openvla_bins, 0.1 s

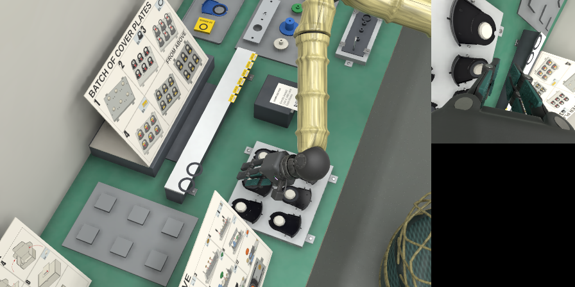R 91 85 1868, -63 16 76, -67 -61 -43, 24. Base. Camera 1716, -4 -54 -84

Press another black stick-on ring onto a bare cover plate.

108 123 124 135 113 138 45 128 128 128
